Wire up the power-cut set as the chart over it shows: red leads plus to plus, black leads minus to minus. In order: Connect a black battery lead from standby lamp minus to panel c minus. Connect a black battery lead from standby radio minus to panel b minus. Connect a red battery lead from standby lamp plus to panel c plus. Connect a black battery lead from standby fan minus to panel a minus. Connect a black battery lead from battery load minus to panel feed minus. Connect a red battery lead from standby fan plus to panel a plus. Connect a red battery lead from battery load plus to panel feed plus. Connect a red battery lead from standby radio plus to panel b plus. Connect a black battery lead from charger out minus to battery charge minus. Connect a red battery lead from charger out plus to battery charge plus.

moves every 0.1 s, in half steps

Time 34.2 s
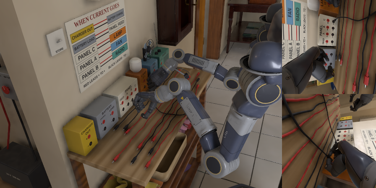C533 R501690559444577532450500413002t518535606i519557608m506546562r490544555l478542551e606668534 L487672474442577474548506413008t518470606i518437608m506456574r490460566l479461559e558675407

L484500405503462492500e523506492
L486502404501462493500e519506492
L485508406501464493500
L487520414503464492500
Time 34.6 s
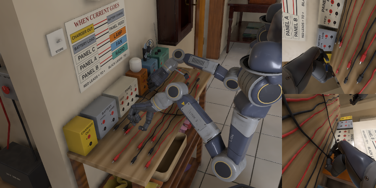C533 R501690559444577532450500413002t518535606i519557608m506546562r490544555l478542551e606668534 L484673452456581461571504429008t518470606i518437608m506456574r490460566l479461559e564676405

L489538422503464492500
L492552432501464493500
L495550451499472494500
L498538470500480496500
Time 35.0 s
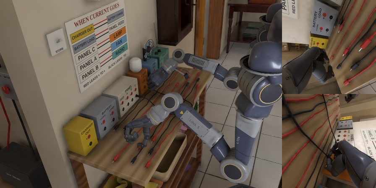C533 R501690559444577532450500413002t518535606i519557608m506546562r490544555l478542551e606668534 L482683438472584453586501449008t518470606i518437608m506456574r490460566l479461559e570677405

L499520485
hold
hold
hold
hold
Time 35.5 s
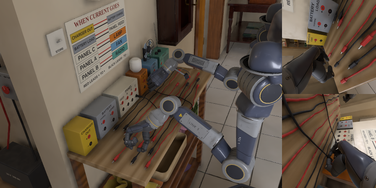C533 R501690559444577532450500413002t518535606i519557608m506546562r490544555l478542551e606668534 L482685436475584452588500453008t518470606i518437608m506456574r490460566l479461559e571678406

R497502504496496493500
R495504507493494488500
R492502506495496491500 L502500499
R492502502
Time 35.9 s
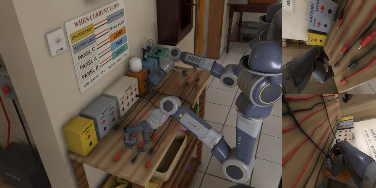C533 R500691560448581528453500412002t518535606i519557608m506546562r490544555l478542551e602665537 L482685436475584452588500453008t518470606i518437608m506456574r490460566l479461559e571678406

R493502499
R493500499
R496498500
R498498501
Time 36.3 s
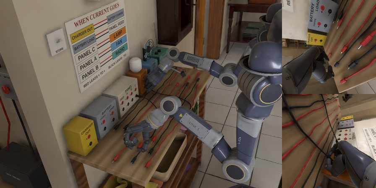C533 R498692560448581528453500412002t518535606i519557608m506546562r490544555l478542551e601664537 L482685436474584452588500453008t518470606i518437608m506456574r490460566l479461559e571678406

R500494500501500502500
R500490500503500505500
R501488502504500507500t501509496i502490494
R501488502504500507500t501511495i502489493
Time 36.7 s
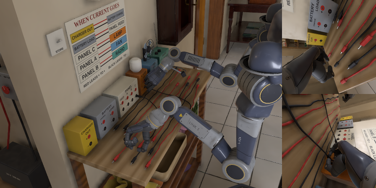C533 R498690560445579529453500412002t518535606i520557608m506546562r490544555l478542551e602665537 L482685436474584452588500453008t518470606i518437608m506456574r490460566l479461559e571678406

R499490503t501513493i502487491
R498492501t501515492i501485490
Rt502517490i502483488
Rt502519488i503482487
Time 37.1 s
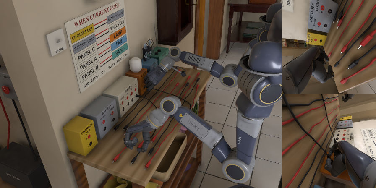C533 R498689560445578529453500412002t518535606i520557608m506546562r490544555l478542551e602665537 L482685436474584452588500453008t518470606i518437608m506456574r490460566l479461559e571678406

hold
hold
R499496503505500509500
R497496504509500518500
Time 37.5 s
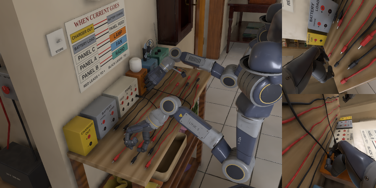C533 R498689560442575531454500411002t518535606i519557608m506546562r490544555l478542551e603665536 L482685436474584452588500453008t518470606i518437608m506456574r490460566l479461559e571678406

R496496505511500521500
R492496506511502521500
R490494507507502514500
R489494510
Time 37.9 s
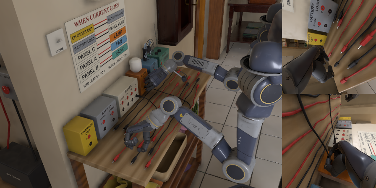C533 R496689561434566535453500412002t520534606i519557607m506546562r490544555l478542551e606668533 L482685436474584452588500453008t518470606i518437608m506456574r490460566l479461559e571678406

R486494512
R485494515
R489496513
R490496512
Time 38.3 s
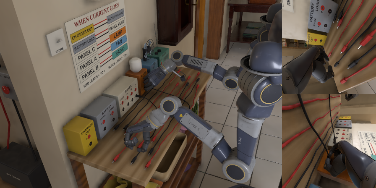C533 R495689562434566535454500411002t521534606i519557606m506546562r490544555l478542551e604667534 L482685436474584452588500453008t518470606i518437608m506456574r490460566l479461559e571678406

hold
hold
R493496508
R497496506
R498496505
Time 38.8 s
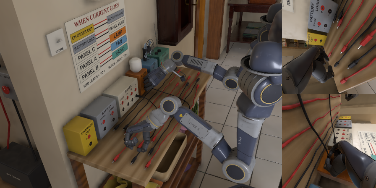C533 R495689562434566535453500411002t521534606i519557606m506546562r490544555l478542551e604667534 L482685436474584452588500453008t518470606i518437608m506456574r490460566l479461559e571678406

hold
hold
R497498504t499516491i502486492
R499498503t500506498i501495498
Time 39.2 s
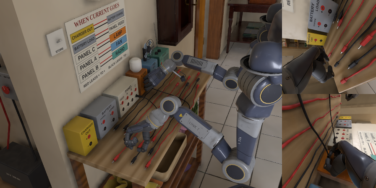C533 R495689562433566535453500412002t521534606i520557607m506546562r490544555l478542551e605667534 L482685436474584452588500453008t518470606i518437608m506456574r490460566l479461559e571678406

R500498500t500499500i500501500
R504498498t500497500i499502500
R506492495t500496501i499503500
R511484492t500496501i499503500
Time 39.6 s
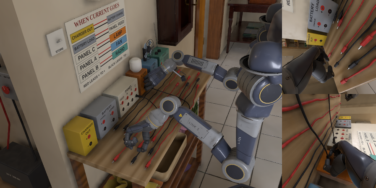C533 R495687561433566536453500412007t521531607i519559607m506546562r490544555l478542551e605668533 L482685436475584452588500453008t518470606i518437608m506456574r490460566l479461559e571678406

R521474489500504500500t499499500i499503500m500499502r500499502l500499501
R529466487497510499500t498500499i499503500m500499506r500499504l500499504
R532464488495520498500t498501499i500502501r500499505l501498506
R529466491495530498500t498500500i500502501m500500506r500499504l501500504
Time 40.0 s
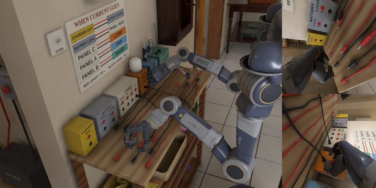C533 R502681559438567541443498418008t519530606i518563607m506544568r490542560l478540555e609670530 L482685436474584452588500453008t518470606i518437608m506456574r490460566l479461559e571678406

R528468492495534498500m500500505l501500502
R529468491494536497500t499500500m500499505r500498504l500500502
R529472496494536497500
R530474500493536499500r500498503
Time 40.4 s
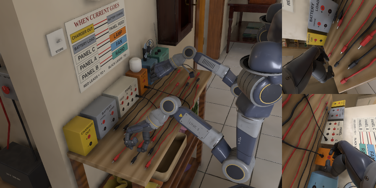C533 R508674559452570553423496436008t518530606i518564608m507543573r490540564l478540558e612673524 L482685436475584452588500453008t518470606i518437608m506456574r490460566l479461559e571678406

R531478504493534499500m500500501r500500502l501500502
R533484507495534498500
R534490514495536498500
R533494516493536499500l500499501
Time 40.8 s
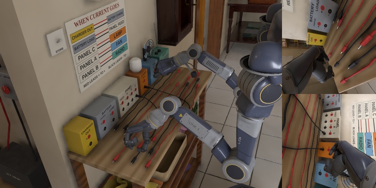C533 R516672561468573560409494458008t518530606i518564608m507544574r490540566l479540559e614675520 L482685436475584452588500453008t518470606i518437608m506456574r490460566l479461559e571678406

R535498520492536497500
R535500520494534497500
R534502521495534498500
R534504521495536498500
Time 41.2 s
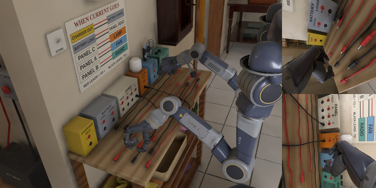C533 R524672566485577562401494484008t518530606i518564608m507544574r490540566l478539560e615676518 L482685436474584452588500453008t518470606i518437608m506456574r490460566l479461559e571678406

R531506520494536497500
R530510518494534497500
R529516516495534498500
R528520515495536498500
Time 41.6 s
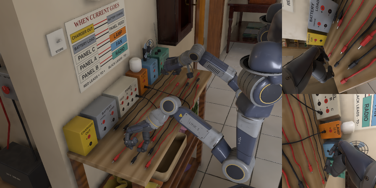C533 R531675570503580560401495511008t518530606i518564608m507544574r490540566l478539560e615676516 L482685436474584452588500453008t518470606i518437608m506456574r490460566l479461559e571678406

R527524513494536497500
R524528512494534497500
R523530510493534499500
R523530509493534499500
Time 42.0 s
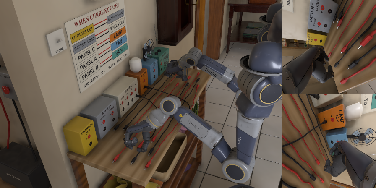C533 R537682573519583552407498537008t518530606i518564608m507544574r490540566l478539560e615676515 L482685436475584452588500453008t518470606i518437608m506456574r490460566l479461559e571678406

R519526506495526498500
R512516505497518499500
R508508503499510498500
hold
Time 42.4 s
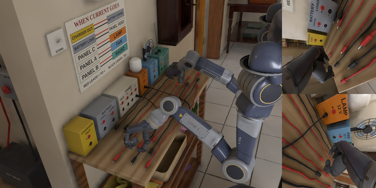C533 R539685574526584548412500548008t518530606i518564608m507544574r490540566l478539560e614676515 L482685436474584452588500453008t518470606i518437608m506456574r490460566l479461559e571678406

hold
hold
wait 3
R504512503
R505526506
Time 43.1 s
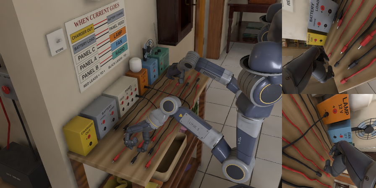C533 R539687574526584548412500547008t518530606i518564608m507544574r490540566l478539560e615676515 L482685436475584452588500453008t518470606i518437608m506456574r490460566l479461559e571678406

R507538510
R506544511
R504536507
R504522503
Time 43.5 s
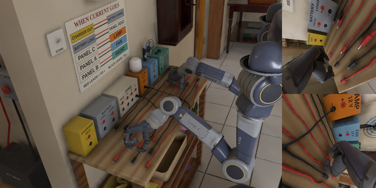C533 R540695576526584548412500548008t518530606i518564608m507544574r490540566l478539560e618677513 L482685436474584452588500453008t518470606i518437608m506456574r490460566l479461559e571678406

R502510499
R502506499
hold
R502502499
hold
Ri499500500
Rt500504500i500496500
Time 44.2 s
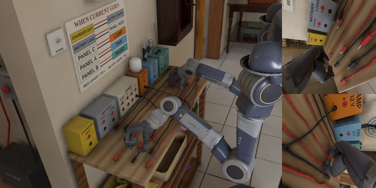C533 R540696576526584548412500547008t518530606i518564607m507544574r490540566l478539560e618677513 L482685436474584452588500453008t518470606i518437608m506456574r490460566l479461559e571678406

Rt500505500
R502502499i500495500
Ri500496500
Ri500496500
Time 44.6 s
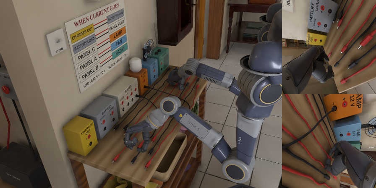C533 R540696576526584548412500547002t517535606i518560607m507544574r490540566l478539560e618677513 L482685436475584452588500453008t518470606i518437608m506456574r490460566l479461559e571678406

Rt500500499i500497499
Rt501508495i502491495m500500498r500500498l501501498
R507498505t502515490i503485490m500500497r500500497
R511490512t503518489i504483489m500500497l501500497
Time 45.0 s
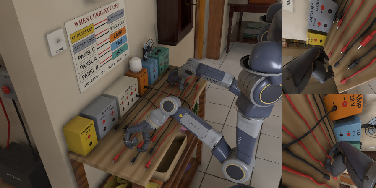C533 R540696576526584548412500547001t518535605i519558607m507544572r490540564l479540558e618677513 L482685436475584452588500453008t518470606i518437608m506456574r490460566l479461559e571678406

R514484522500502500500t502517490i503483490m500500497r500500497l501500497
R518482531t502513493i502487493m500500497r500500497 L502498499
R523486540t501509496i502491496m500500497r500500497l500500498
R525492548m500500497r500500497l500500498
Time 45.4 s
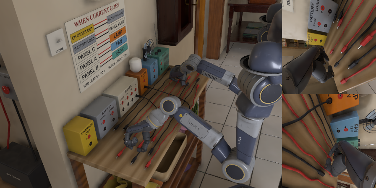C533 R544693583526584548412500548001t518535606i518558608m507544569r490540561l479540555e618677514 L482685436475584452588500453008t518470606i518437608m506456574r490460566l479461559e571678406

R527496551m500500497l500500498
R529498550m500500497r500501497l500501498
R525502543
R522506538m500501497l500501498
